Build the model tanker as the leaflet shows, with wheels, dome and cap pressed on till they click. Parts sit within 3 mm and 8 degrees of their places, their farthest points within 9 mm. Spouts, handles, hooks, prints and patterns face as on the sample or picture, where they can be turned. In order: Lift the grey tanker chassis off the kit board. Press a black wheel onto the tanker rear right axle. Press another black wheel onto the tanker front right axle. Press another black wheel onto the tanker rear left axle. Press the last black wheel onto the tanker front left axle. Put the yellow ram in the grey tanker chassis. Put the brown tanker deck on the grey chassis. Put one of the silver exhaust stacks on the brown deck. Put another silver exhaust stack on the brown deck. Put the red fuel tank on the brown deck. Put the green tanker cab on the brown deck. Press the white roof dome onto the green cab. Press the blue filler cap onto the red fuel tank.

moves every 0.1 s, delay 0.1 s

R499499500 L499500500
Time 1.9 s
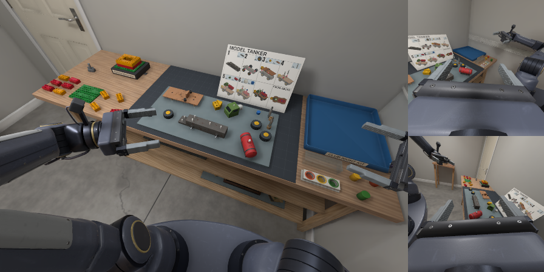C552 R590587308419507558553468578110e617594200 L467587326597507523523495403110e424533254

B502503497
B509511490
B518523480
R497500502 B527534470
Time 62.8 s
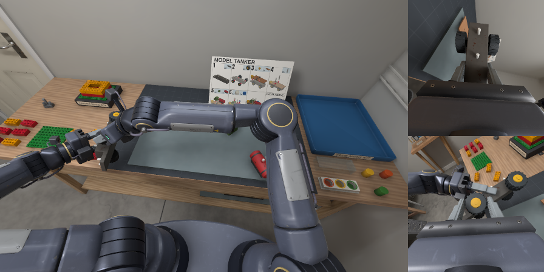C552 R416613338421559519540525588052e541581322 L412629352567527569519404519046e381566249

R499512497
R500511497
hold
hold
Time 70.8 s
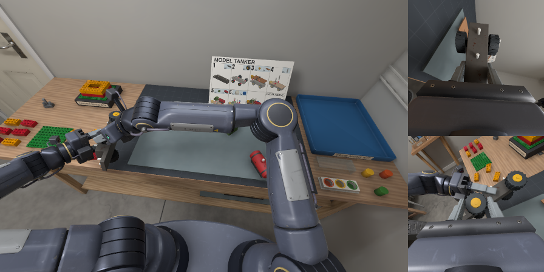C552 R416613338421558519540526588052e541581322 L412629352567527569519404519046e381566249

hold
R502503500
R502504500
R503503499
R503503498
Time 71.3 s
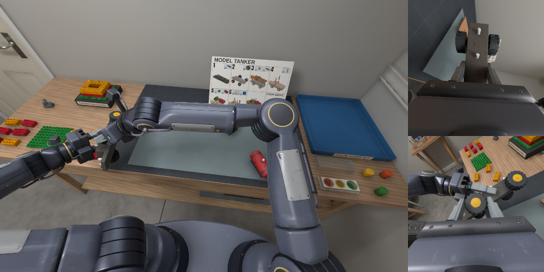C552 R417613338421558519540526588052e542580322 L412629352567527570519404519046e381566249

hold
R501503497
R501503496
R501502496
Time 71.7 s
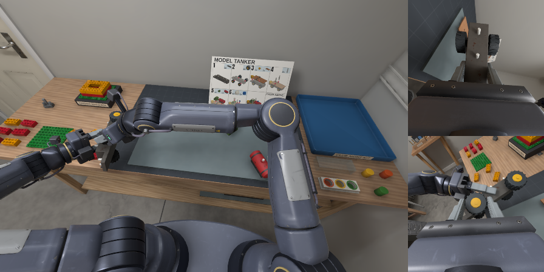C552 R417613338421558519540525588052e542580322 L412629352567527569519404518046e381566249

hold
R501503497
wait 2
R501503498
hold
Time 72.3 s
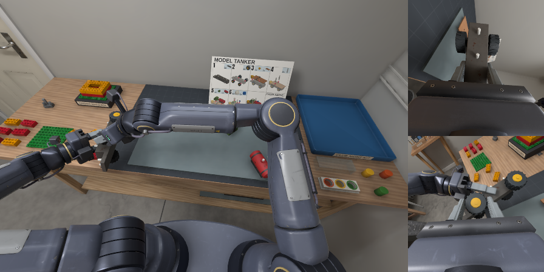C552 R417613338421558520540525588052e542580322 L412629352567526569519404518046e381566249

hold
R500503497
R500502495
hold
R500502495
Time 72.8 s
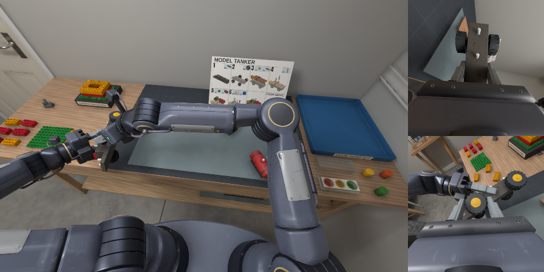C552 R416613338421558520541525588052e541580322 L412629352567526569519404518046e381566249

R499502495
R498502494
R498502495
R498502496
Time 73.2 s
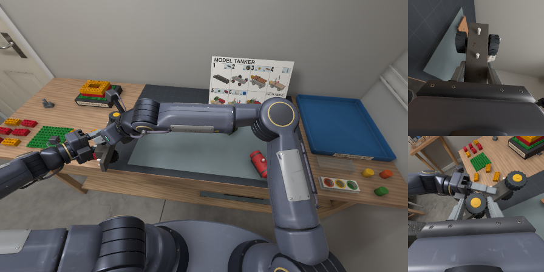C552 R416613337421558520541525588052e541579321 L412629352568526569519403518046e381566249

R499502497
R500502497
R500502497499500500500
hold
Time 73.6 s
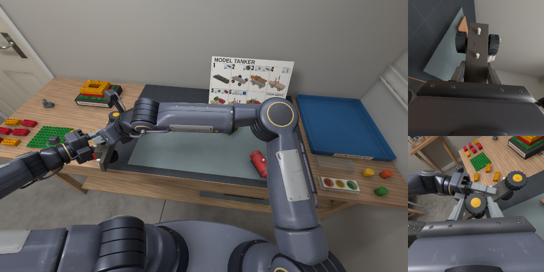C552 R416613338421559520541525588052e541579321 L412629352568526569519403518046e381566249

R500503496
R499502497
R498502497
R499502497
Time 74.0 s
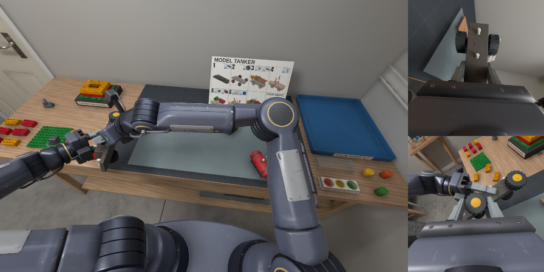C552 R416613338422559520541525588052e541579321 L412629352568526569519403518046e381566249

hold
R501502497499501500500
hold
hold
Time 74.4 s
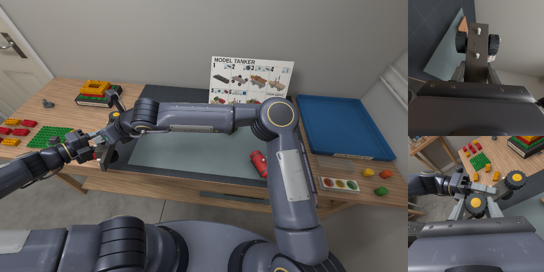C552 R416613338422559521542526587052e541579321 L412629352568526569519403518046e381566249

R499503497
R498502498
R497502498
R498502498
R501503498500500500500
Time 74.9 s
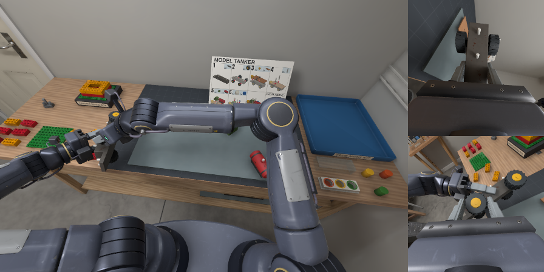C552 R416613338422559521542526587052e540579321 L412629352567526569519403518046e381566249

hold
R501502498
hold
hold
R499502499
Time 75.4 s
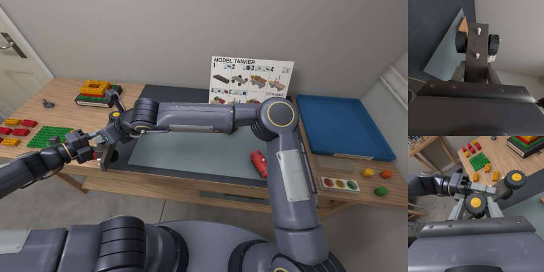C552 R416613338422559521542526587052e541579321 L412629352567526569519403518046e381566249

R498503500
R498503501
R499503501
R500502501
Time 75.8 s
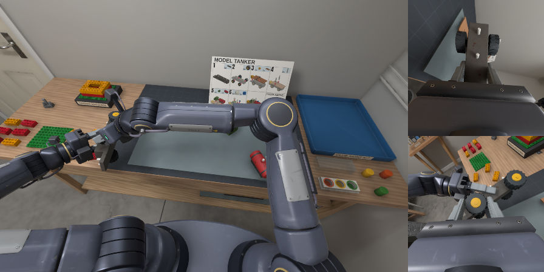C552 R416613338422559520542526587052e540579321 L411629352567526569519404519046e381566249

R501503502
hold
R501503502
R501503502
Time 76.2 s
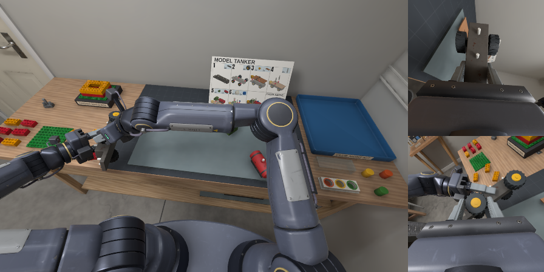C552 R416613339422559520542526587052e540580321 L412629352567527569519404519046e381566249

R502504501
R503503501
R503503500
R503503499
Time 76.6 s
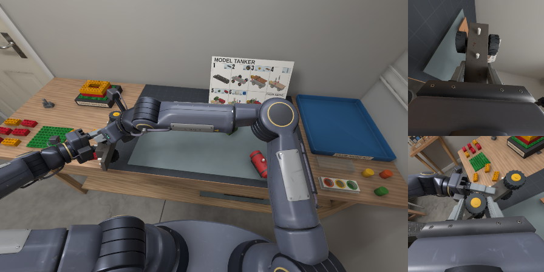C552 R417613339421558520542526587052e541580322 L412629352567527570519404519046e381566249

hold
R503503499
R503503498
R503503498
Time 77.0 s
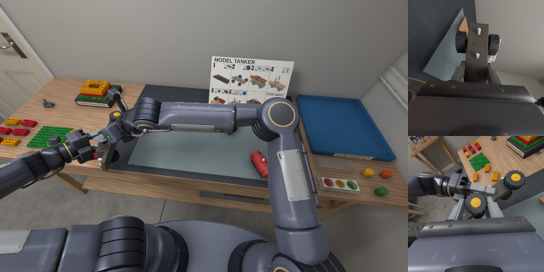C552 R417613339421558520542526587052e541580322 L412629352567527569519404519046e381566249

R503503497
R503503496
R502503495
R502503496
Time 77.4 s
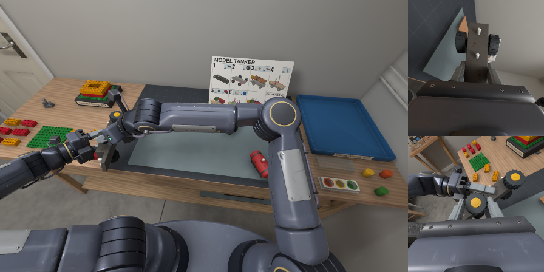C552 R417613338421558521542526587052e542579321 L412629352567527569519404518046e381566249

R501503498
hold
hold
hold
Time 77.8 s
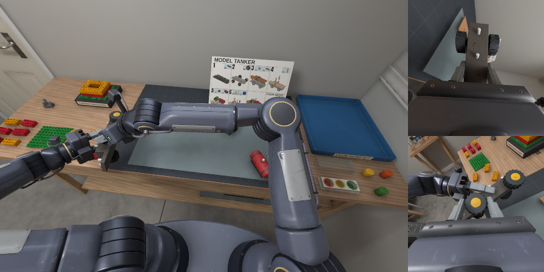C552 R417613338421558521542526587052e542579321 L412629352567526569519404518046e381566249

R501503498500501499500
hold
hold
R501503497
R501503496
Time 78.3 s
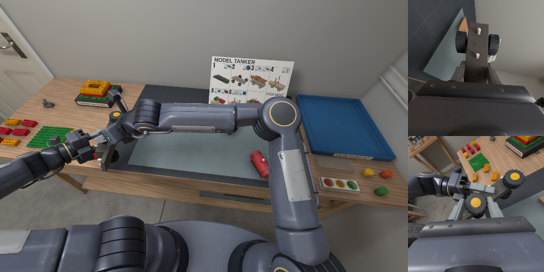C552 R417613338422558522543526586052e542578321 L412629352567526569519404518046e381566249

R500503495
R500502494
R500502493
R500502493
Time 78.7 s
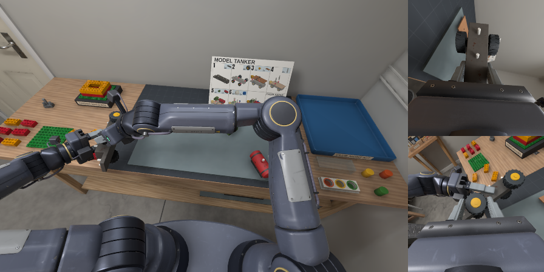C552 R417613338422558522544525586052e542578321 L412629352568526569519403518046e381566249

R499501493499499500500
R499501496
R500502497
R500502497499500500500
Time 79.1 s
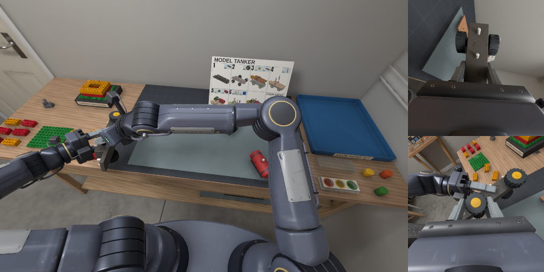C552 R417613337422558522543525586052e541578321 L412629352568526569518403518046e381566249

hold
R501501497500500500500
R501501498501500500500
R500502498
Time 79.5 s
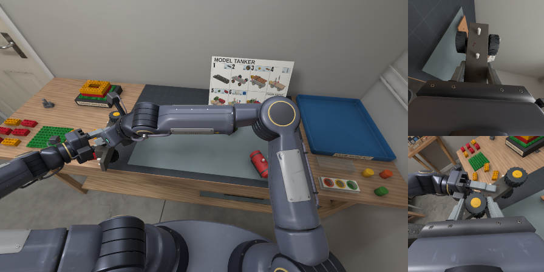C552 R417614337422558522544526586052e541578321 L412629352568526569518403519046e381566249

hold
R500501497500500500500
R501501498
R501502498
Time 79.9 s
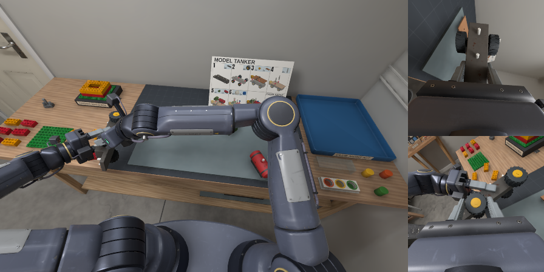C552 R416615337422558523544525586052e541578321 L412629352567526569518404519046e381566249

R501502498
R500502498501501500500
R500502498
R500502498
